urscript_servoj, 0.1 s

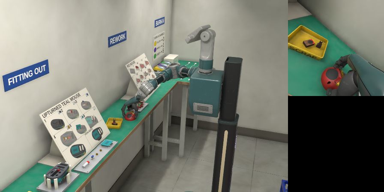R joints 79 42 -95 118 40 -77 82, 518 -62 802, 0 -1 -100, 100 1 0, 58, tips 15 11 124, 24 83 126, 6 85 125, -10 40 61, -21 40 55. Torso joints 590. Base. Camera -220 1731 1656, 32 -88 -35, -94 -34 1
servoj([1.3867, 0.7376, -1.6568, 2.0582, 0.7027, -1.3362, 1.4399])
rq_move(101)
set_thumb([0.015, 0.011, 0.124])
set_index([0.024, 0.083, 0.126])
set_middle([0.006, 0.085, 0.125])
set_ring([-0.010, 0.040, 0.061])
set_little([-0.021, 0.040, 0.055])
set_torso([0.590])
set_base([0.000, 0.000, 0.0000])

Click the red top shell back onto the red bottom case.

servoj([1.4017, 0.7384, -1.6408, 2.0658, 0.7273, -1.3569, 1.4375])
rq_move(140)
set_thumb([0.016, 0.034, 0.121])
set_index([0.023, 0.072, 0.125])
set_middle([0.006, 0.072, 0.123])
set_ring([-0.010, 0.041, 0.058])
set_little([-0.021, 0.039, 0.053])
set_base([0.000, 0.000, 0.0001])
